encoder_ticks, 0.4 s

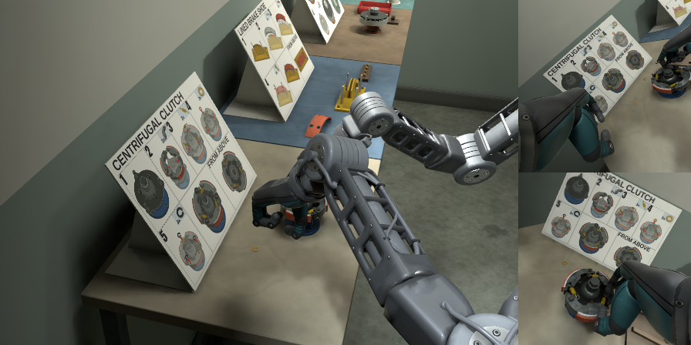R joints 27 12 -34 112 12 -91 40, 530 -38 62, -1 17 -99, 100 6 0, 17, tips 17 24 107, 18 68 109, 6 44 67, -10 42 59. L joints 65 65 -60 121 63 -72 37, 520 229 160, 0 1 -100, -95 30 0, 7, tips 17 -31 107, 18 -63 108, 6 -43 74, -10 -40 66. Torso joints 289. Base. Camera 290 990 802, 28 -79 -55, -94 -34 1
2359,2187,1656,3324,2189,1010,2503,17,17,24,107,18,68,109,6,44,67,-10,42,59,2790,2785,1364,3426,2764,1233,2469,7,17,-31,107,18,-63,108,6,-43,74,-10,-40,66,289,0,0,2048

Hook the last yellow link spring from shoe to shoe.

2370,2191,1665,3333,2202,992,2501,17,17,25,107,17,69,109,6,44,68,-10,41,59,2790,2784,1364,3426,2764,1233,2469,7,17,-31,107,18,-64,107,6,-44,74,-10,-40,65,289,0,0,2048
